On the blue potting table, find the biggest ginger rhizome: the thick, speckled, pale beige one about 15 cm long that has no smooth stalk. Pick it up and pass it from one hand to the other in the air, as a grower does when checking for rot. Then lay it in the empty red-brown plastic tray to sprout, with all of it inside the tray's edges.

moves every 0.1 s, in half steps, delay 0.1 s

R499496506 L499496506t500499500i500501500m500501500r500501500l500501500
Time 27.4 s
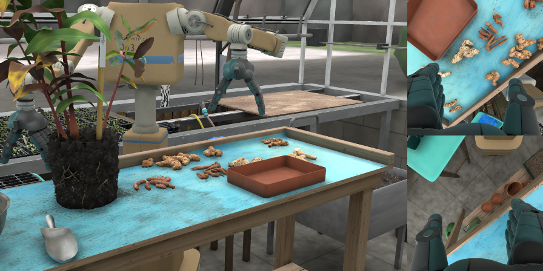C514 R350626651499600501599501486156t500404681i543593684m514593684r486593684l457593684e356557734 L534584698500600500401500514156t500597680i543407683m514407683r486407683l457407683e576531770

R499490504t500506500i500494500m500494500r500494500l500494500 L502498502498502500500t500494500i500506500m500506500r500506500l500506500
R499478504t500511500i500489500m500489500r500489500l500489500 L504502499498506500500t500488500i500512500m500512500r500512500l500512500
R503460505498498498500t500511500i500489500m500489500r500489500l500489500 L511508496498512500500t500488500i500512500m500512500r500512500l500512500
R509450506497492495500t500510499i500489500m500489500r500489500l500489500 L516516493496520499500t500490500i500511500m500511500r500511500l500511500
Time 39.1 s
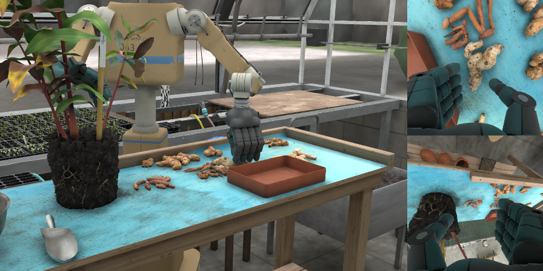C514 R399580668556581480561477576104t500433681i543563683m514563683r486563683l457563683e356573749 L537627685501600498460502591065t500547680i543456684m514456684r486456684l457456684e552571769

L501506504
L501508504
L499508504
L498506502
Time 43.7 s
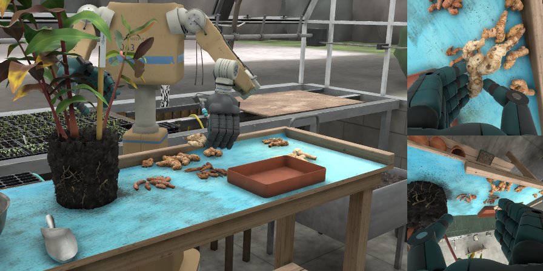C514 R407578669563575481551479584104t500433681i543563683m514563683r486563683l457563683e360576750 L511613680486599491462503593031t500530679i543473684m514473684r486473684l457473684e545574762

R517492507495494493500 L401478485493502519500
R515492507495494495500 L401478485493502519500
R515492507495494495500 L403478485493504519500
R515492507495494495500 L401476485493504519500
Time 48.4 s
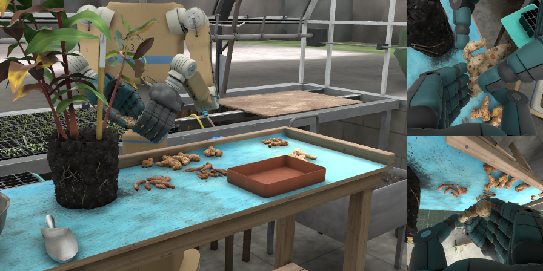C514 R434591668571568481539485591064t500452680i543542683m514542683r486542683l457542683e383581757 L451601669450584479468504595033t500533681i543474683m514474683r486474683l457474683e505588752

Lt500501500i500498500m500498500r500498500l500498500
Lt500501500i500498500m500498500r500498500l500498500
Lt500502500i500497500m500497500r500497500l500497500
Lt500508499i500491500m500491500r500491500l500491500
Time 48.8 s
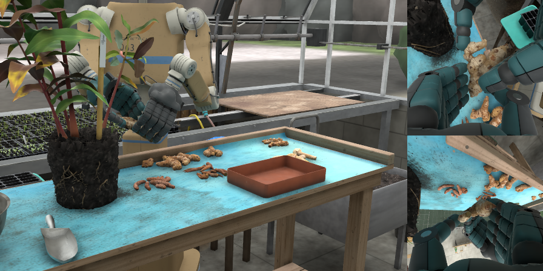C514 R434592669571568480539485591064t500452679i543542683m514542683r486542683l457542683e384581757 L450601669450584480468504595038t500535681i543472684m514472684r486472684l457472684e505587752

Lt500511499i500489500m500489500r500489500l500489500
Lt500509499
Lt500503500
hold
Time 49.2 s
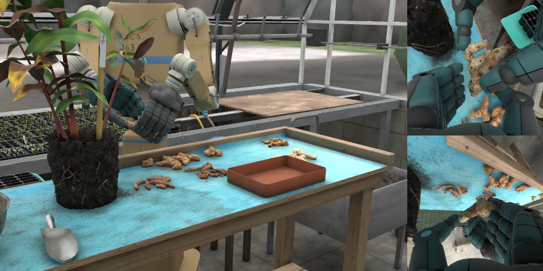C514 R434592669571568480539485591064t500452679i543542683m514542683r486542683l457542683e384581757 L451601669450584480468504595057t500543681i543461684m514461684r486461684l457461684e505587752

Lt500499500
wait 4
L499496504
L501492504
L509484506
L523472508
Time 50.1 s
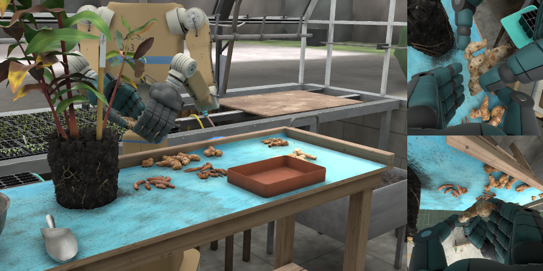C514 R434592669571568480539485591064t500452679i543542683m514542683r486542683l457542683e384581757 L452600669450584480468504595056t500543681i543461684m514461684r486461684l457461684e506587752

L541464511500496500500
L558464516502490500500
R499494504 L574474519506484499500
R501494504 L582490517508476499500
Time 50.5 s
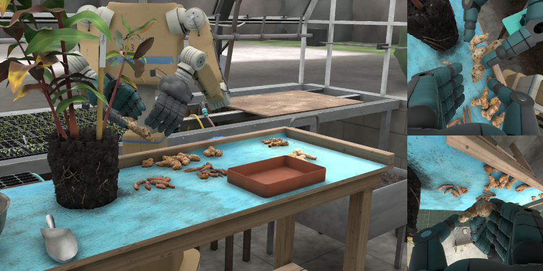C514 R434592669571568480539485591064t500452679i543542683m514542683r486542683l457542683e384581757 L462594672452585478463503593056t500543681i543461684m514461684r486461684l457461684e517584751

R501492506500498498500 L589502516511472498500
R503490507501498496500 L593508516511468498500
R505488509501498494500 L591510516511466498500
R506484509503496492500 L588510520513466498500
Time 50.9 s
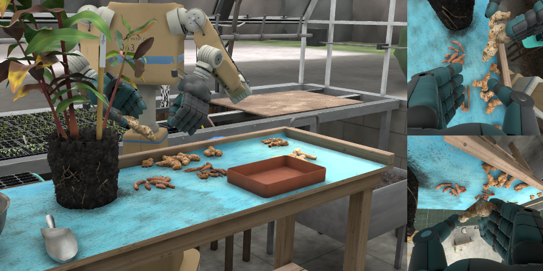C514 R435590669572567482538484591064t500452679i543542683m514542683r486542683l457542683e383581757 L482595674458587474443497582056t500543681i543461684m514461684r486461684l457461684e538577758

R508484512503496492500 L587510515513466498500
R508484510501496494500 L584512509513466498500
R508486510501496494500 L581516500515468497500
R508484510503496492500 L581520492517468497500
